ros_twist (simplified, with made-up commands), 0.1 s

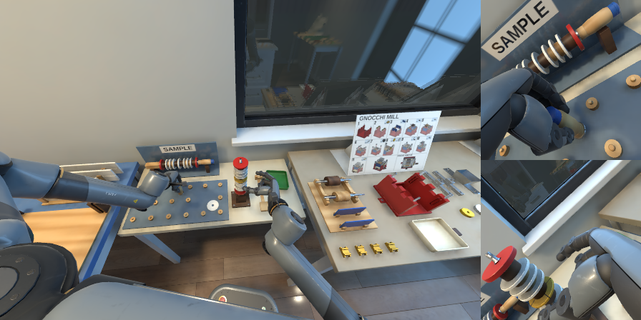R 494 16 201, 44 84 -33, 86 -50 -13, 49, tips 17 1 124, 28 91 125, 6 44 75, -13 40 67. L 507 370 63, 1 0 -100, -94 -35 -1, 18, tips 17 -29 123, 25 -64 124, 6 -64 124, -13 -42 57. Head 8 47. Camera 129 12 715, 67 10 -73, 15 -99 0

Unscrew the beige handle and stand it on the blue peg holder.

right_twist: {linear: {x: 0.000, y: 0.000, z: 0.000}, angular: {x: 0.00, y: 0.00, z: 0.00}}
right_gripper: {position: 0.049}
right_thumb: {thumb_x: 0.000, thumb_y: 0.000, thumb_z: 0.000}
right_index: {index_x: 0.000, index_y: 0.000, index_z: 0.000}
right_middle: {middle_x: 0.000, middle_y: 0.000, middle_z: 0.000}
right_ring: {ring_x: 0.000, ring_y: 0.000, ring_z: 0.000}
left_twist: {linear: {x: 0.009, y: 0.002, z: -0.028}, angular: {x: 0.00, y: 0.00, z: 0.00}}
left_gripper: {position: 0.004}
left_thumb: {thumb_x: 0.000, thumb_y: 0.000, thumb_z: 0.000}
left_index: {index_x: 0.000, index_y: 0.000, index_z: 0.000}
left_middle: {middle_x: 0.000, middle_y: 0.000, middle_z: 0.000}
left_ring: {ring_x: 0.000, ring_y: 0.000, ring_z: 0.000}
head: {pan: 0.00, tilt: 0.00}
